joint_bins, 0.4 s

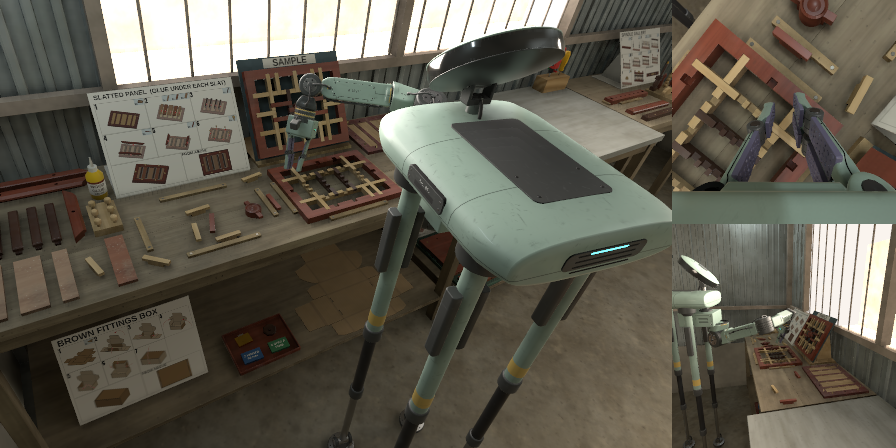R joints 34 108 -86 100 -47 84 -75, 621 221 85, -33 26 -91, 64 77 -1, 23. Torso joints 579. Base. Camera -547 612 861, 70 -34 -63, -35 -93 11

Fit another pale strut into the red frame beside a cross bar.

98 127 121 106 114 104 190 49 128 128 128 128
